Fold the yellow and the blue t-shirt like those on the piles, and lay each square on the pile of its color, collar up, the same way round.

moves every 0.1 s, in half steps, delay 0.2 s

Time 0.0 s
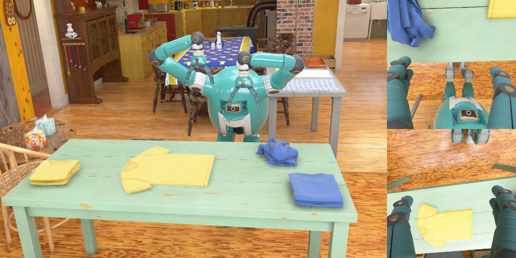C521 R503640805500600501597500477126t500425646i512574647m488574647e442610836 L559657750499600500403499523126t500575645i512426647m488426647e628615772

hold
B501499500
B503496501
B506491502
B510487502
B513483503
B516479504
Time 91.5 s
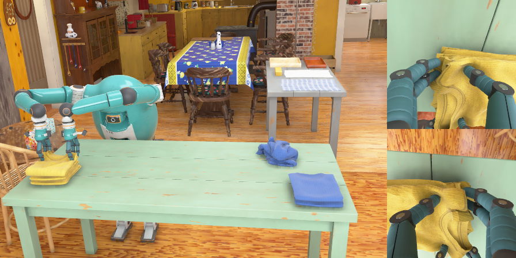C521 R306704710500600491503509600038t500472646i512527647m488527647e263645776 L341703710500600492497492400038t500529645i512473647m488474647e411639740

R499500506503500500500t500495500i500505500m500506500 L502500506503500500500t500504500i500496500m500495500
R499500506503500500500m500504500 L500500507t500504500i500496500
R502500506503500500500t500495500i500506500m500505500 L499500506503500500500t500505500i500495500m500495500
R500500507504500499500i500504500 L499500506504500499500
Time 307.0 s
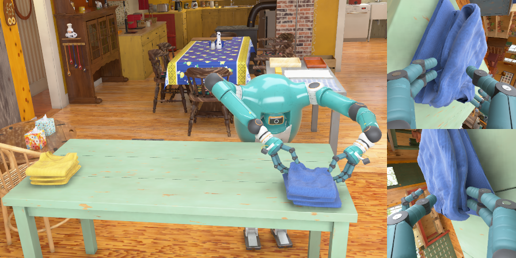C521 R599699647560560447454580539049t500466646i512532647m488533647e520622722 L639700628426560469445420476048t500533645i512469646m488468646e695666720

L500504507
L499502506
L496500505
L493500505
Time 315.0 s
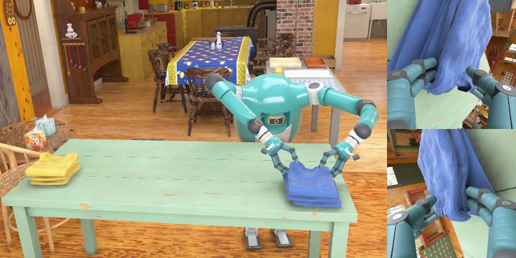C521 R599699647560560447454580539049t500466646i512532647m488533647e520622722 L633700640426560469445420476048t500533645i512468646m488468647e707664726

L501500504m500497500
hold
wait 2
R503502500 L498498501
R504502499 L497496502m500497500
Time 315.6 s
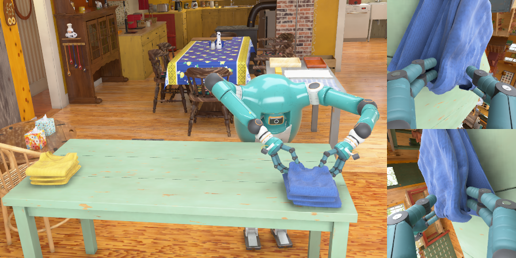C521 R599699647560560447454580539049t500466646i512532647m488533647e520622722 L633700641426560469445420476048t500533645i512468646m488468647e709664727

R504504499 L497496502m500497500
R507504500 L495496503
R508504501 L493496505
R510504500 L492498506
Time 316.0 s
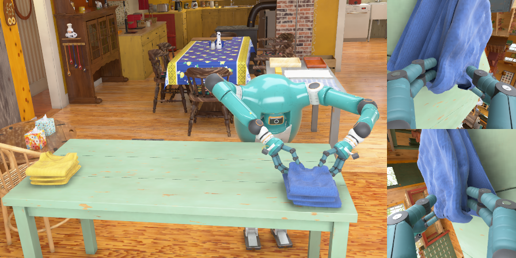C521 R600700647560561447454580540049t500466646i512532647m488533647e520622721 L633700641426560469445420476049t500533645i512468646m488466647e709664727

R510502500 L491500504m500500499
R510502500 L491500504
R513502501 L489500505m500501499
R513502501 L492500506m500501500
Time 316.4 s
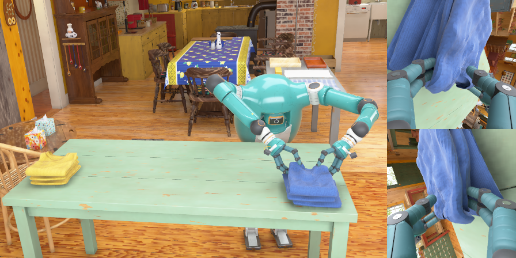C521 R602700647560560447454580539049t500466646i512532647m488533647e521623720 L631699642426560469445420476049t500533645i512468646m488466646e709663727

R511500502 L493500505
R510498503 L495500506m500502501
R510500503 L496500508
R510500503 L497500510
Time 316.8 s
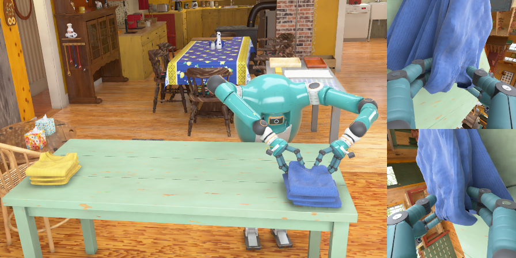C521 R604701647560560447454580539049t500466646i512532647m488533647e523624720 L629699644426560469445420476049t500533645i512468646m488467646e709663727

R507500507 L497500510
R507498510 L497500510
R506498508 L500500510
R506498508 L500500510
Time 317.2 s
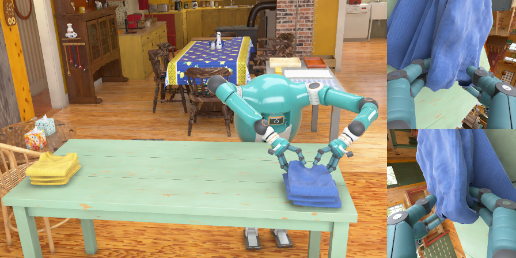C521 R606700648560561447454580539049t500466646i512532647m488533647e523624719 L628699646426560469445420476048t500533645i512468646m488468647e710663728

R504498509 L500498510
R503496510 L503498510
R501496509 L503498508
R500498507 L502498506
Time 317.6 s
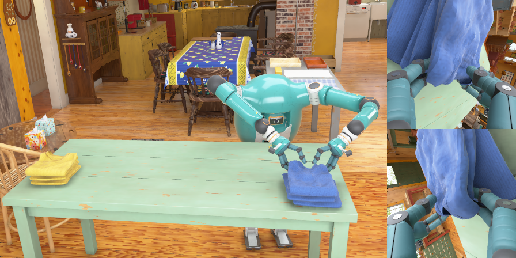C521 R607700650560560447454580540049t500466646i512532647m488533647e523624720 L628699648426560469445420476048t500533645i512468646m488468647e711662729

R499498506 L502498506
hold
R500500503
hold
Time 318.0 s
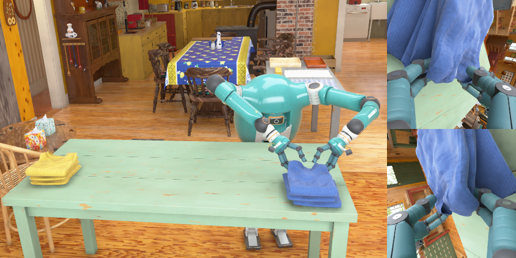C521 R607699652560560447454580539049t500466646i512532647m488533647e522623720 L629699649426560469445420476048t500533645i512468646m488468647e713661730

R500500500 L500500500
hold
Rt500503500i500497500m500497500 Lt500498501i500502501m500502500
R498502501t500505499m500496499 L503502500t500496500i500503500m500504499
R498504501t500503500m500497500 L503504500t500498500i500502500m500503500
R498504501t500504499i500497499m500497499 L503504500t500497499i500503499m500503499
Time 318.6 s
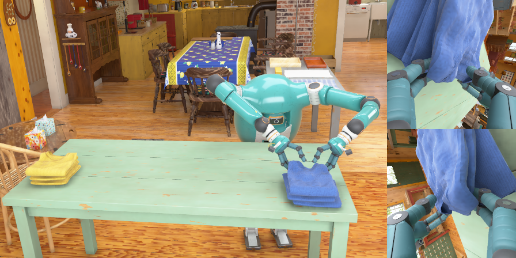C521 R607699652560560447454580539048t500467646i512532647m488532647e522623720 L629699649426560469445420476048t500533645i512468646m488469647e713661730

R497504502t500510497i500492498m500492498 L503504500t500490498i500508499m500508499
R497504502t500504500i500495500m500495500 L504504502t500496500i500505500m500504500
R497504502t500503501 L504504502t500497501i500504501m500504501
R497506502t500501501i500497501m500497501 L503504500i500500501m500499501
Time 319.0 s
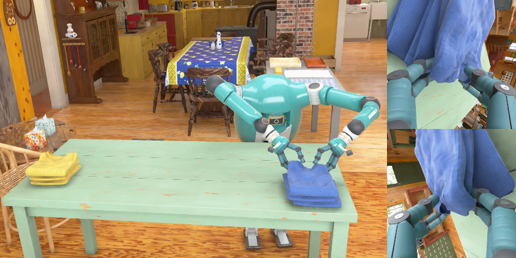C521 R607700653560560447454580539038t500473645i512528646m488527646e521624720 L630700650426560469445420476039t500528645i512472646m488473646e713662730

R497506502t500504500i500497500m500497500 L503504500t500495499i500504499m500504499
R498506504t500513495i500490497m500490497 L504506502t500498500i500503500m500503500
R500504503t500521492i500483495m500483495 L504506502t500497499i500503499
R498504501t500521491i500483494m500483494 L504506502t500492498i500507499m500507499
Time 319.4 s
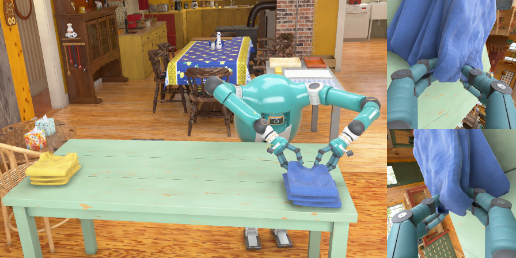C521 R606701653560560447454580539029t500477645i512523646m488523646e520625720 L630700650426560469445420476032t500525645i512476647m488476647e714662731

R497504502t500515494i500487496m500487496 Lt500497500i500504500m500505500
R498504504t500510497i500490497m500491498 L503504500t500498501i500504501
R497504502i500489497 L504504502t500499502i500503501m500503501
R497506502t500510496i500488496m500493498 L504506502t500497501i500504500m500504500
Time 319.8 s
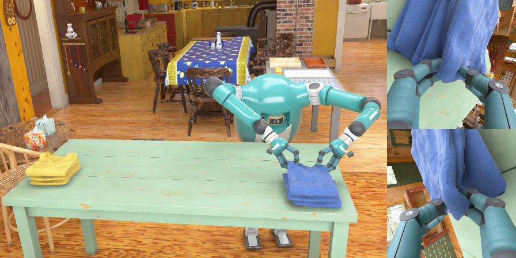C521 R606702654560560447454580539000t500494639i512512643m488507641e519626720 L631702650426560469445420476019t500518644i512481646m488482646e715663731

Rt500511495i500487495m500492497 L503504500t500496500i500505500m500505500
R498502501i500486495m500491497 Lt500495500i500505500
Rt500512495 Lt500492497i500506498m500506498
Lt500484493i500512495m500512495
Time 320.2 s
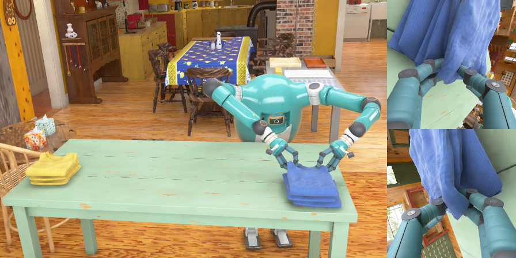C521 R605703654560560447454580539000t500495640i512511644m488506643e518627720 L632703651426560469445420476014t500517645i512485646m488486646e715663732

Ri500486494m500491496 Lt500478489i500517493m500517493
Rt500513493i500485494m500490495 Li500514494m500514494
Ri500484494m500489495 Lm500512495
Li500514494m500513495
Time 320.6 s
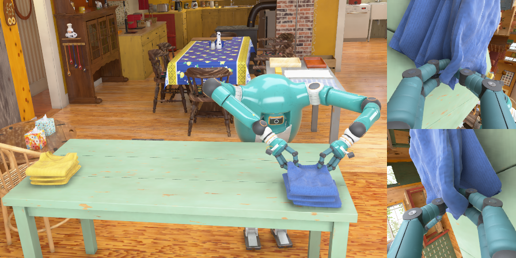C521 R605703654560560447454580539000t500495641i512511645m488506644e518627720 L632703650426560469445420476000t500507642i512492644m488493644e715663732

Rt500514493
R497500500i500484493 L501500502t500484491m500513494
R494500502m500489495 Lt500483491
R491500504 L503502500
R489500505 L503502500
R488502504t500515492i500483493 L503500500
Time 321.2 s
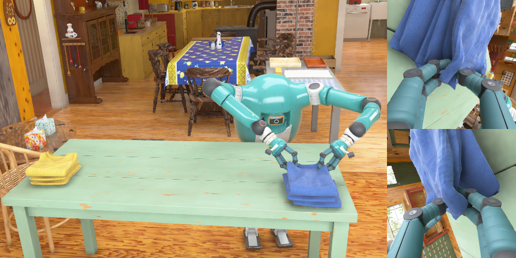C521 R604703654560560447454580539000t500495642i512511646m488505644e517627720 L632703651426560469445420476000t500507643i512493645m488494645e715663732

R488502504 L504500502
R488500504 L506500501
R488500504i500483492m500488495
R488500504 L504500499
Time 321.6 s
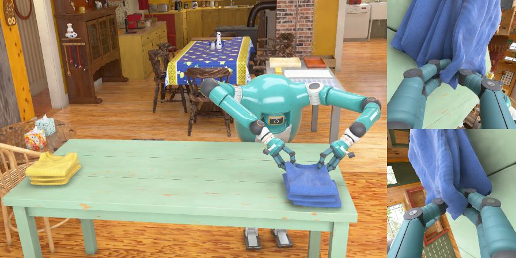C521 R602703655560560447454580539000t500495642i512510646m488505644e515627721 L632703651426560469445420476000t500507643i512493645m488494645e716664732

R488500504m500488494
R491500501t500516491i500483492
hold
L507500500
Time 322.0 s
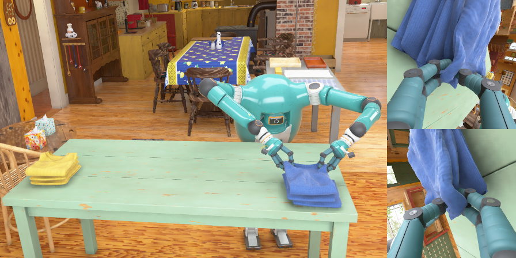C521 R600703656560560447454580539000t500494643i512510646m488504644e513627722 L632703651426560469445420476000t500508643i512493645m488494645e716664732

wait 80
R496502498 L505502497
R495504496 L504504495
R497506495 L504506495
R497506495 L504504495
R498506497 L502502496
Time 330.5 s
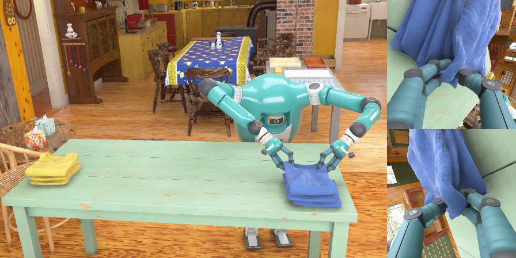C521 R600704656560560447454580539000t500494643i512510646m488504644e513628722 L632703651426560469445420477000t500508643i512493645m488494645e715664732

R496504498 L502502496
R496502498t500511494i500487494m500493496 Lt500488494i500509496m500508496
R498500497t500499500i500497498m500503500 L503500498t500499500i500500499m500498500
Rt500491503i500504500m500509502 L502500499t500507502i500493501m500492501
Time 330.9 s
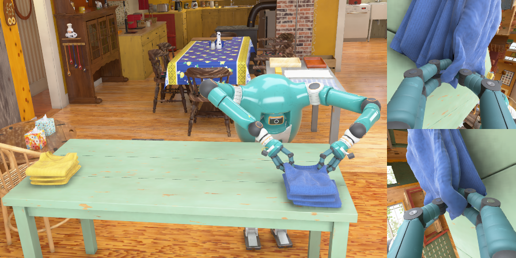C521 R601705655560560447454580539000t500495643i512510646m488504644e513629721 L632704650426560469445420476000t500508643i512493645m488494645e715664731

R499498496t500490503i500504500m500511502 L500498497t500509503i500492502m500490502
R500496497t500488502i500507500m500512502 L499498498t500511502i500490502m500488502
R503496498t500492501m500506501 L496498498t500507501i500491502m500493501
R504498499t500494500i500506500m500506500 L494498499t500505500i500489501m500495500
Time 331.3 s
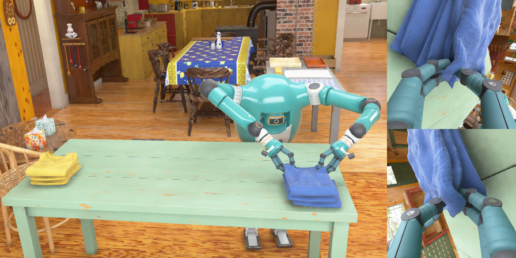C521 R600705654560560447454580539007t500487645i512513646m488511646e514629721 L632703650426560469445420476007t500513645i512489645m488489646e715664731

R503498498m500504500 Li500490501
R503498498t500497500i500504501m500505500 L494500499t500504500i500488500m500496500
R503498498t500497500i500504500m500504500 L496500498i500488500
R503496498t500496500i500505500m500504500 L497500500t500505500i500487500m500495500
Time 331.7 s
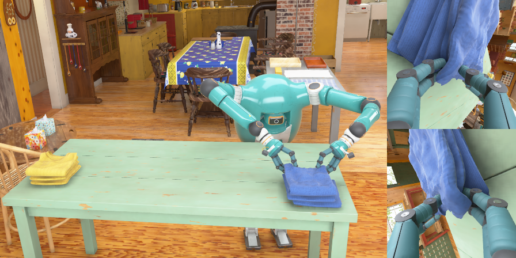C521 R601704654560560447454580539023t500479646i512519646m488519646e515628721 L631703649426560469445420476021t500520646i512482647m488481647e714664731

R503496498m500504500 L497500500i500488500
R500498500 L500502500
R496500501t500498500i500502500 L504504499t500502500i500491501m500498500
R491500501m500501500 L510504500
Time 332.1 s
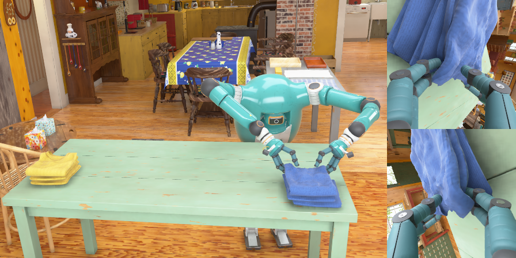C521 R602703654560560447454580539031t500475646i512524646m488523647e516627721 L631702649426560469445420477032t500525646i512474646m488477647e714663730

R490500503t500498500i500502500m500502500 L514504500t500502500m500498500
R488498504 L514502500
R485498503t500498500i500502500m500502500 L515502497t500502500i500493501m500498500
R482498503t500498500 L515500497
